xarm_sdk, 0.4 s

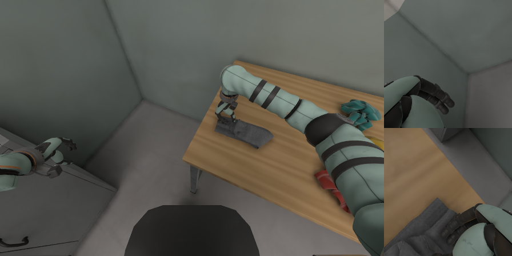R 508 -158 38, -26 -58 -77, 31 71 -64, 22, tips 12 22 104, 18 57 105, 4 57 105. L 334 395 92, 9 1 -100, -97 -23 -9, 34, tips 13 -16 104, 18 -63 105, 3 -62 105. Base. Head 0 48. Camera 146 2 535, 55 0 -84, 0 -100 0
right.set_servo_cartesian([508.3, -158.1, 38.4, -140.5, -0.1, 156.1])
right.set_gripper_position(232)
right.move_thumb(12.4, 22.1, 104.3)
right.move_index(17.6, 56.5, 105.0)
right.move_middle(3.5, 56.9, 105.0)
left.set_servo_cartesian([334.1, 395.3, 91.6, -174.9, -0.4, -76.9])
left.set_gripper_position(359)
left.move_thumb(12.6, -16.0, 104.2)
left.move_index(17.6, -62.9, 105.4)
left.move_middle(3.4, -62.4, 105.4)
base.move(0.0, 0.0, 0.0)
head.move(0.0, 48.1)

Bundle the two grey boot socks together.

right.set_servo_cartesian([512.1, -145.9, 76.2, -152.9, 0.2, 153.8])
right.set_gripper_position(230)
right.move_thumb(12.4, 22.2, 104.3)
right.move_index(17.6, 56.4, 105.0)
right.move_middle(3.5, 56.7, 104.9)
left.set_servo_cartesian([333.8, 395.0, 91.9, -174.8, -0.4, -76.9])
left.move_thumb(12.5, -16.1, 104.2)
left.move_index(17.6, -63.1, 105.1)
left.move_middle(3.5, -63.3, 105.6)
base.move(0.1, 0.1, 0.0)
head.move(-0.1, 48.1)
